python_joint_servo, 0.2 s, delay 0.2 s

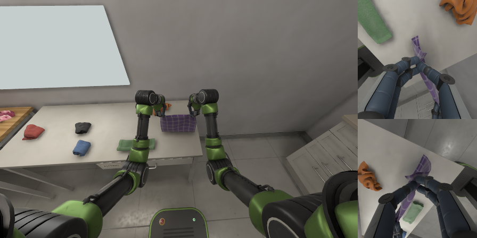R joints -6 28 104 17 -86 163, 663 -117 1018, 13 7 -99, -87 -48 -15, 0, tips 0 -9 146, 12 5 147, -12 5 147. L joints -11 30 102 15 -85 165, 665 75 1019, 13 -8 -99, 85 -51 15, 0, tips 0 8 146, 12 -5 147, -12 1 146. Torso joints 597. Base. Head -3 49. Camera 113 -4 1600, 66 -3 -75, -5 -100 0
right.servo_j([-0.112, 0.497, 1.812, 0.289, -1.498, 2.852])
right.gripper.move(0.000)
right.move_thumb(0.000, -0.009, 0.146)
right.move_index(0.012, 0.005, 0.147)
right.move_middle(-0.012, 0.005, 0.147)
left.servo_j([-0.186, 0.520, 1.774, 0.266, -1.478, 2.875])
left.gripper.move(0.000)
left.move_thumb(0.000, 0.008, 0.146)
left.move_index(0.012, -0.005, 0.147)
left.move_middle(-0.012, 0.001, 0.146)
torso.move(0.597)
base.move(0.000, 0.000, 0.000)
head.move(-0.049, 0.849)

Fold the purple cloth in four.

right.servo_j([-0.122, 0.382, 1.897, 0.283, -1.470, 2.851])
right.move_thumb(0.000, 0.006, 0.139)
right.move_index(0.012, -0.005, 0.142)
right.move_middle(-0.012, -0.004, 0.143)
left.servo_j([-0.196, 0.407, 1.861, 0.259, -1.453, 2.876])
left.move_thumb(0.000, -0.006, 0.140)
left.move_index(0.012, 0.007, 0.142)
left.move_middle(-0.012, 0.008, 0.143)
head.move(-0.051, 0.851)
